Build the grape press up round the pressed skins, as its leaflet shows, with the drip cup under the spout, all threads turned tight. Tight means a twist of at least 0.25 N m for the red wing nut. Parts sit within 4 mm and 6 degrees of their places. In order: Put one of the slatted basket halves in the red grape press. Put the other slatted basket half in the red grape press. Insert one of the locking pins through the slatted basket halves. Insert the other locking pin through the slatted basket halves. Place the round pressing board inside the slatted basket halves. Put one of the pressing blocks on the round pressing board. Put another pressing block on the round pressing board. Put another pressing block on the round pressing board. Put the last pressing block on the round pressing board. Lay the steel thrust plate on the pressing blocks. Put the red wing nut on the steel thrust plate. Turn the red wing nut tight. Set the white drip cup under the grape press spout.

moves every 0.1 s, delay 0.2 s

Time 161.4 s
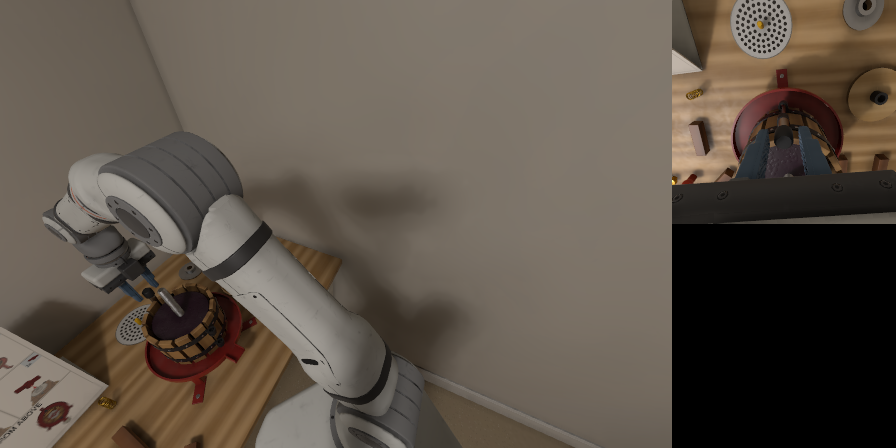C543 R383635338503600499540500592032e459539304

R513487533500500500503
R518497546
R522505556501500501505
R523512561
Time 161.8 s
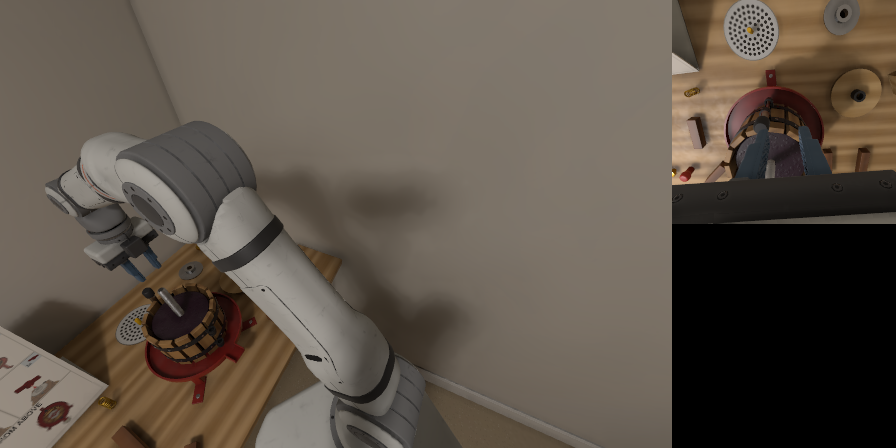C543 R387627349503600499540500592032e463539309

R523516560
R523518560
R523519561501500500504
R523519561501500501500
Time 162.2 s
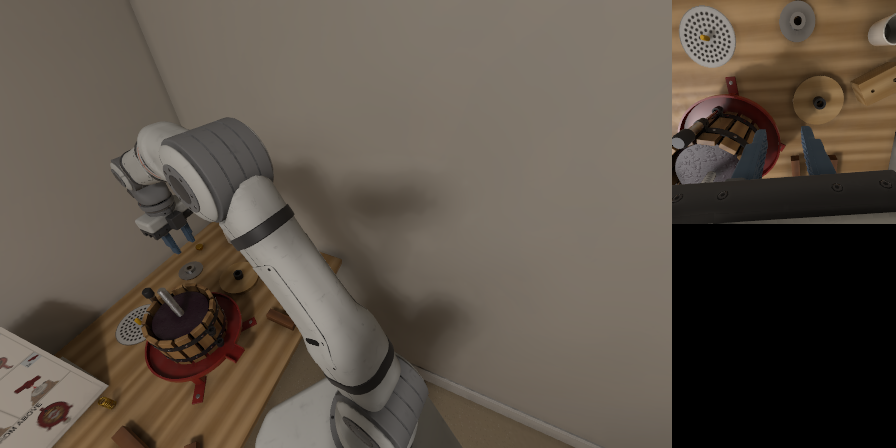C543 R397633375502600499540500592037e464544322

R523520560
R523520560
R523519559501500500503
R521518556501500501500
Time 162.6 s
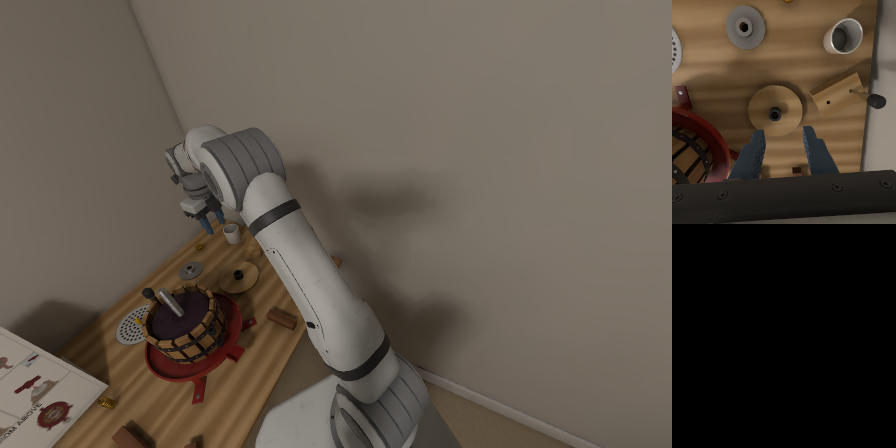C543 R406640399501600499540500592041e465552334

R519516550
R515512537
R509508524
R504503511
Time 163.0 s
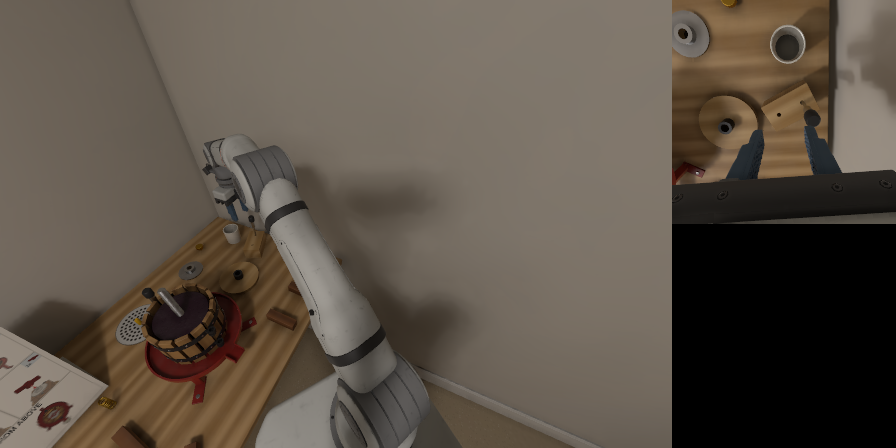C543 R416649425500600500540500592044e467569351

hold
R500499500
hold
R500500500
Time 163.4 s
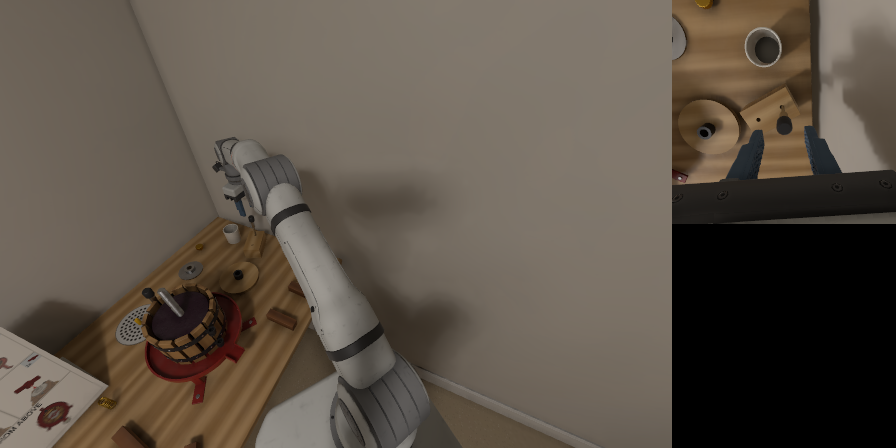C543 R418651429500600500540500592044e467571353

hold
R500502499500500500496
R500505498
R501512498500500500493
R501520498
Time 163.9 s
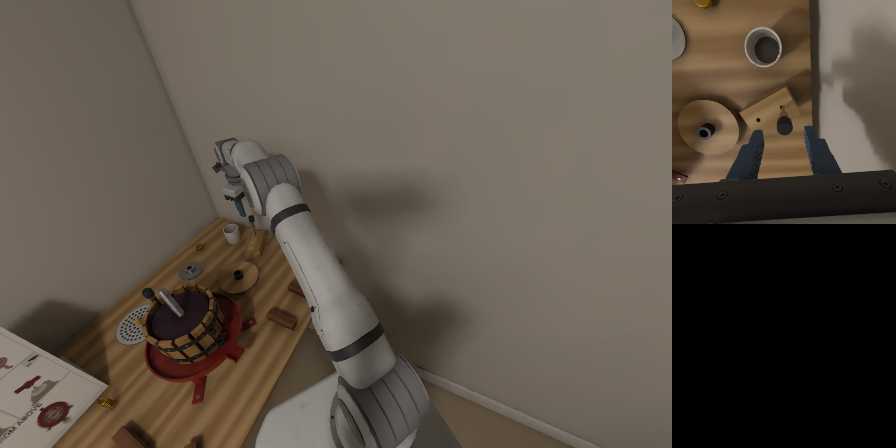C543 R417651429500600500540500592041e467571353

R501523499
R500521500
R500514500
hold
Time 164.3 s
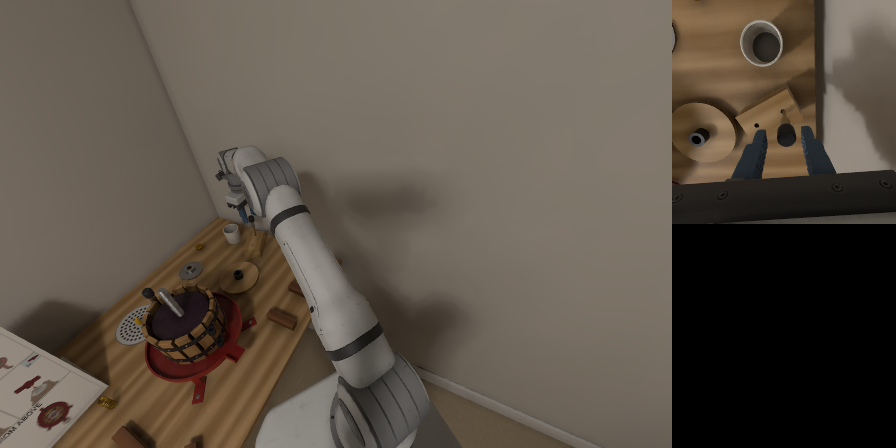C543 R418660429500600500540500592037e466573354

hold
hold
hold
R500500500500500500464
hold
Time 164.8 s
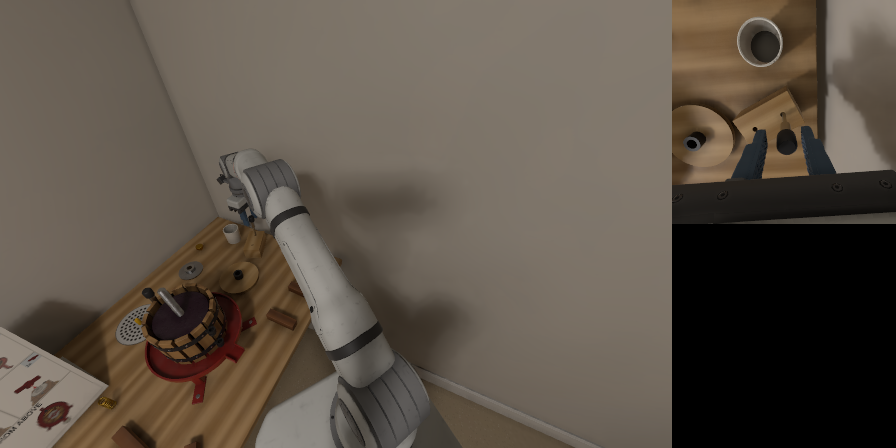C543 R418662429500600500540500592037e466574354

hold
hold
hold
hold
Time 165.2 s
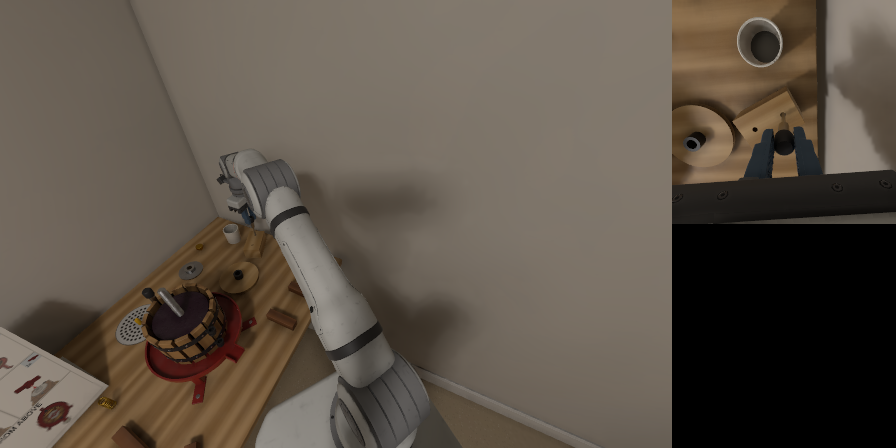C543 R418662429500600500540500592020e466574354

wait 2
R500491499
R500480499
R500467500
R501460500
R501463499
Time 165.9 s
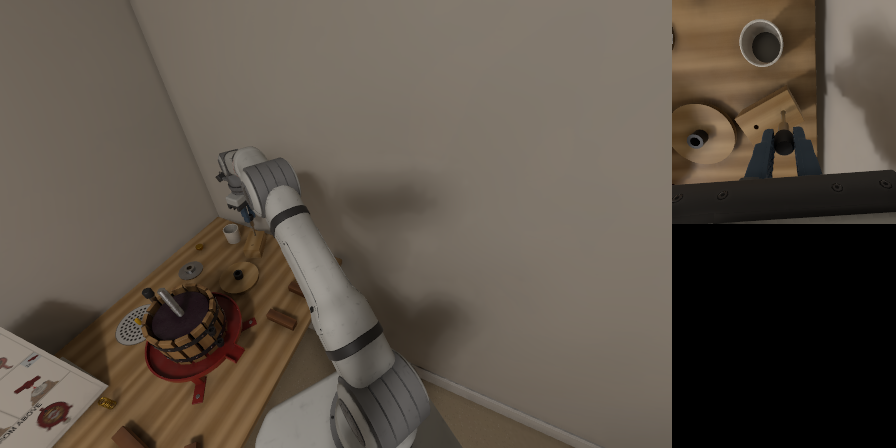C543 R418657429500600500540500592020e467571353

R501470497
R500476489
R501476478
R502473462
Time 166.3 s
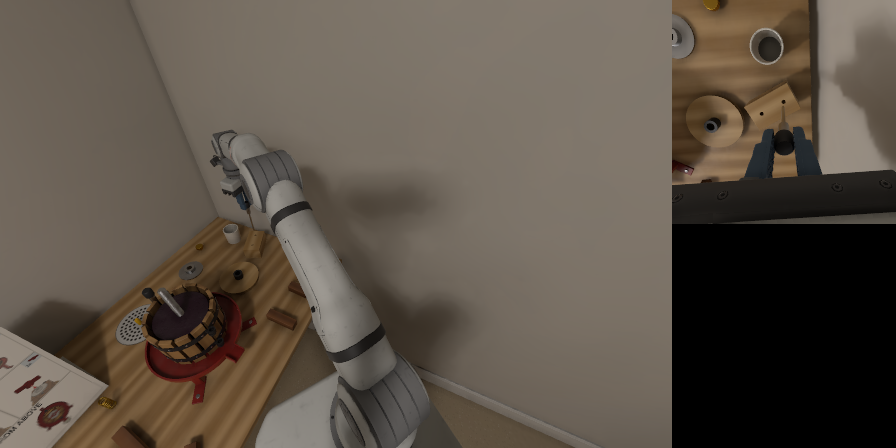C543 R418642428500600500540500592020e468565350

R502472450
R503473443
R504474441
R503476440
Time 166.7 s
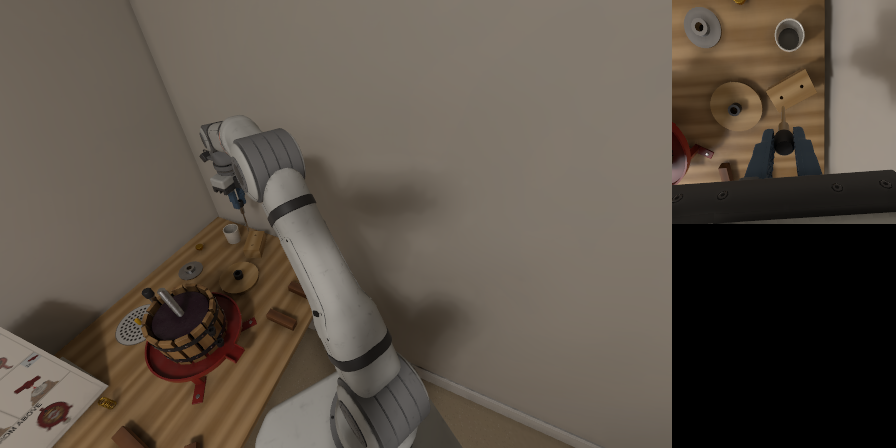C543 R418632413500600501540499592020e471552339

R503477439
R503477439
R503476440
R503477440
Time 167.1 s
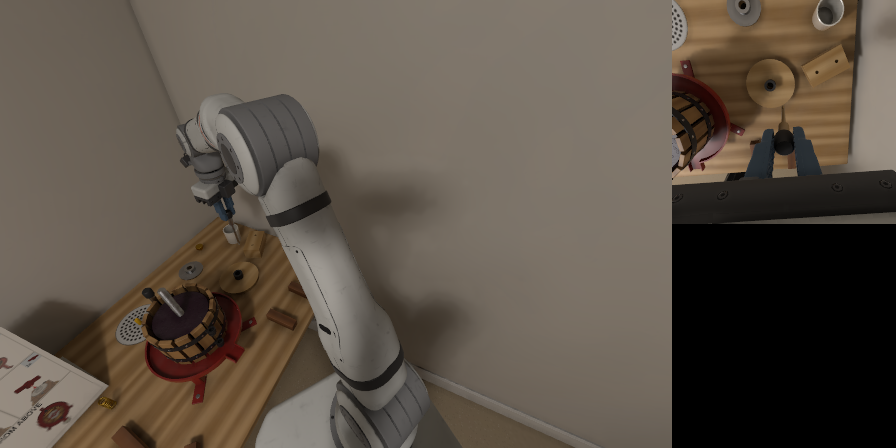C543 R420621384500600501540499592020e481532316

R503477440499500499500
R503477440
R502478439
R502480439
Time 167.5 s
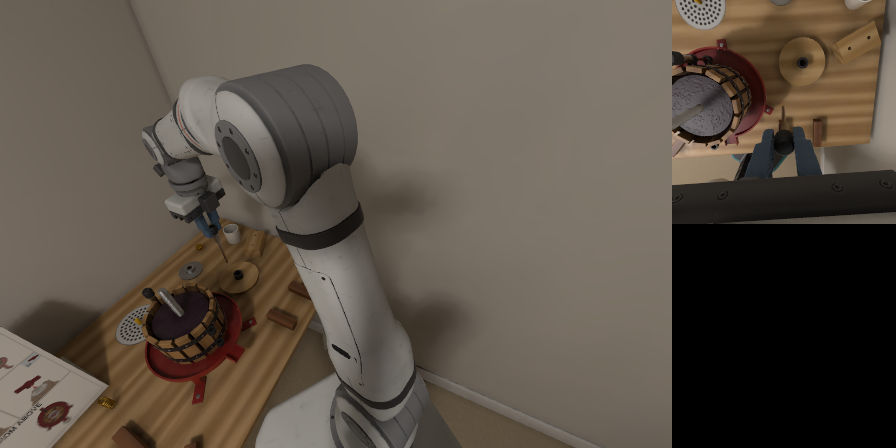C543 R421612361500600501540499592020e488525303

R502483440
R502490446
R502497454
R501505468
